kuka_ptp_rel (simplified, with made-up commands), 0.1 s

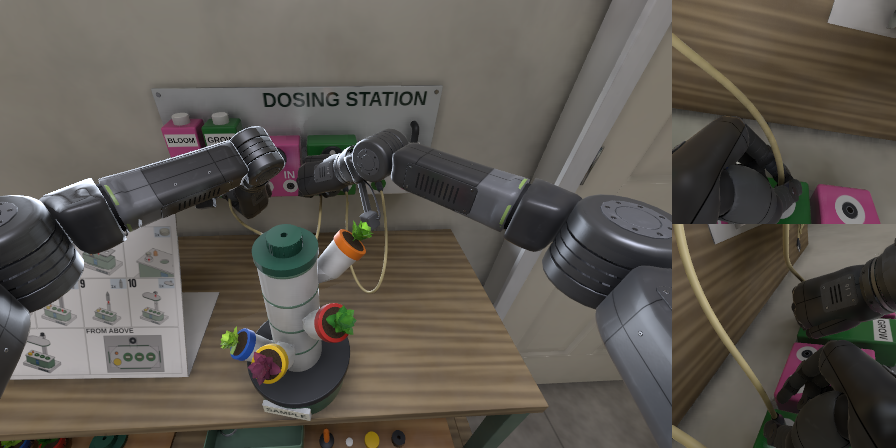R joints 96 15 -89 64 91 -36 -60, 691 40 193, 71 3 -71, -5 100 -1, 9, tips 15 30 124, 15 64 125, 6 43 74, -10 40 66, -21 39 60. L joints 97 22 -92 68 52 -83 -77, 690 239 190, 67 70 -24, -1 34 94, 0, tips 20 -44 122, 17 -48 123, 6 -44 70, -10 -41 62, -21 -40 56. Torso joints 248. Base. Head 0 33. Camera 122 3 550, 79 0 -61, 0 -100 0

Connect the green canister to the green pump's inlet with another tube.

R: PTP_REL {A1 0.03, A2 0.05, A3 -0.03, A4 0.10, A5 -0.05, A6 0.02, A7 0.09}
R: GRIP(9.0)
L: PTP_REL {A1 0.02, A2 0.03, A3 0.00, A4 0.09, A5 -0.01, A6 -0.04, A7 0.05}
L: SET_middle({middle_x 0.0, middle_y -0.8, middle_z -2.3})
L: SET_ring({ring_x 0.0, ring_y 0.2, ring_z -2.3})
L: SET_little({little_x -0.5, little_y -1.0, little_z -1.3})
